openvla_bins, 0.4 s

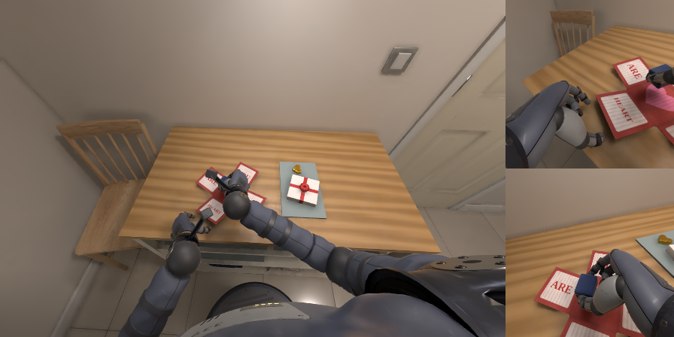R -102 50 688, -56 17 81, 55 -66 52, 24, tips 15 20 124, 15 72 125, 6 45 62, -10 42 56, -22 42 51. L -180 184 629, 27 22 94, 83 44 -34, 40, tips 15 -9 125, 15 -84 126, 6 -44 75, -10 -40 66, -21 -39 60. Base. Head -12 52. Camera 636, 0 -62 -78

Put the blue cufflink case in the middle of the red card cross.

128 131 131 128 128 128 23 128 128 128 128 128 128 128 128 128 128 128 128 128 128 128 128 128 128 128 128 128 106 128 128 128 128 128 128 128 128 128 128 128 128 128 128 128 128 128 128 128 128
